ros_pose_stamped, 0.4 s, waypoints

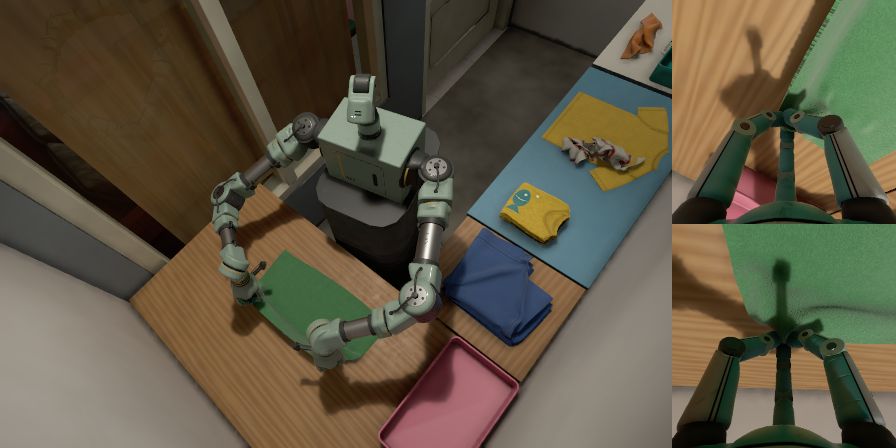R 571 -220 868, 17 -3 -99, 62 78 8, 3, tips 0 -11 145, 9 6 145, -6 3 147. L 622 130 868, 17 -3 -99, -61 -79 -8, 1, tips 0 7 145, 2 -4 145, -14 -3 146. Base. Camera 674 439 2204, -32 -35 -88, -50 85 -16
right_pose: {position: {x: 0.5712, y: -0.2203, z: 0.8682}, orientation: {x: 0.329, y: 0.940, z: 0.016, w: 0.084}}
right_gripper: {position: 0.0033}
right_thumb: {thumb_x: 0.0000, thumb_y: -0.0112, thumb_z: 0.1453}
right_index: {index_x: 0.0088, index_y: 0.0058, index_z: 0.1450}
right_middle: {middle_x: -0.0065, middle_y: 0.0031, middle_z: 0.1471}
left_pose: {position: {x: 0.6222, y: 0.1296, z: 0.8684}, orientation: {x: -0.941, y: 0.327, z: -0.085, w: 0.014}}
left_gripper: {position: 0.0011}
left_thumb: {thumb_x: 0.0000, thumb_y: 0.0067, thumb_z: 0.1452}
left_index: {index_x: 0.0018, index_y: -0.0037, index_z: 0.1453}
left_middle: {middle_x: -0.0145, middle_y: -0.0033, middle_z: 0.1462}
base: {forward: 0.0000, left: 0.0000, turn_left: 0.000}

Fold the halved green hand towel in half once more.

right_pose: {position: {x: 0.6126, y: -0.2266, z: 0.8223}, orientation: {x: 0.329, y: 0.940, z: 0.016, w: 0.087}}
right_gripper: {position: 0.0287}
right_thumb: {thumb_x: 0.0000, thumb_y: 0.0135, thumb_z: 0.1290}
right_index: {index_x: -0.0201, index_y: -0.0120, index_z: 0.1203}
right_middle: {middle_x: 0.0259, middle_y: -0.0153, middle_z: 0.1159}
left_pose: {position: {x: 0.6639, y: 0.1227, z: 0.8228}, orientation: {x: -0.941, y: 0.327, z: -0.088, w: 0.015}}
left_gripper: {position: 0.0313}
left_thumb: {thumb_x: 0.0000, thumb_y: -0.0176, thumb_z: 0.1281}
left_index: {index_x: -0.0264, index_y: 0.0155, index_z: 0.1164}
left_middle: {middle_x: 0.0197, middle_y: 0.0117, middle_z: 0.1201}
base: {forward: 0.0001, left: 0.0000, turn_left: 0.000}
